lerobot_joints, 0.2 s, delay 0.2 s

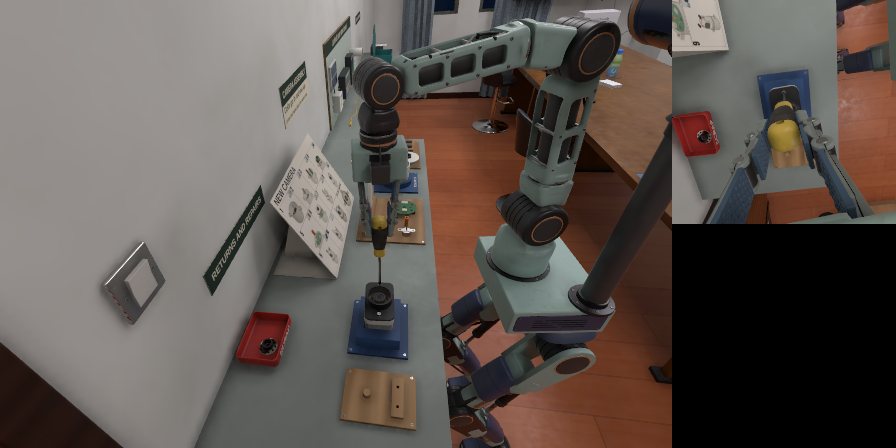R joints -10 0 6 97 0 84 -75, 396 105 294, -1 0 -100, -100 -1 1, 31. Torso joints 306. Base. Camera 438 657 731, 7 -79 -61, -100 -3 -7
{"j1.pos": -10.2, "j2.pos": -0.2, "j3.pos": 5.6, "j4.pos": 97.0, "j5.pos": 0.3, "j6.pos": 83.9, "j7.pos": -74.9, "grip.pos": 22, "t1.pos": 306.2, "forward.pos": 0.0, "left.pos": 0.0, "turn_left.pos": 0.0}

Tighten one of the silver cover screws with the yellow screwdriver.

{"j1.pos": -9.8, "j2.pos": 0.3, "j3.pos": 5.5, "j4.pos": 96.7, "j5.pos": 0.1, "j6.pos": 83.6, "j7.pos": -22.0, "grip.pos": 0, "t1.pos": 306.1, "forward.pos": 0.1, "left.pos": -0.2, "turn_left.pos": 0.0}
